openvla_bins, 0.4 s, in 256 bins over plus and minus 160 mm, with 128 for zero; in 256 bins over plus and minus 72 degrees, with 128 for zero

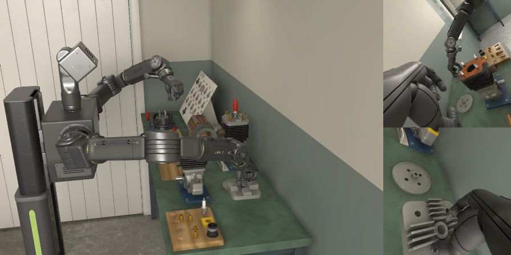R 190 210 1436, 1 94 34, 62 -27 74, 24, tips 13 14 105, 13 64 105, 5 38 53, -9 35 48, -18 35 43. L -73 -112 1695, 18 98 7, -50 3 86, 18, tips 14 -18 90, 14 -60 91, 5 -36 62, -8 -34 55, -18 -32 50. Base. Camera 776, -2 -94 -34

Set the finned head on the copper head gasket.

122 59 107 128 127 128 29 128 128 128 128 128 128 128 128 128 128 128 128 128 128 128 128 128 128 128 128 128 58 128 128 128 128 128 128 128 128 128 128 128 128 128 128 128 128 128 128
